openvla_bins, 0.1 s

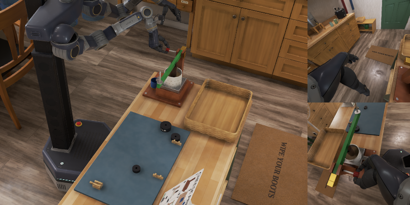R 73 -299 2142, 70 43 57, -35 90 -26, 8, tips 15 30 124, 15 60 126, 7 45 63, -10 43 56, -22 42 51. L 101 -484 2248, 10 90 42, -90 26 -35, 96, tips 15 12 123, 21 -106 124, 4 -106 125, -13 -107 122, -28 -104 102. Base. Camera 1450, 3 -74 -68

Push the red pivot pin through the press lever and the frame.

130 128 128 128 128 128 0 128 128 128 128 128 128 128 128 128 128 128 128 128 128 128 128 128 128 128 128 128 255 128 128 128 128 128 128 128 128 128 128 128 128 128 128 128 128 128 128
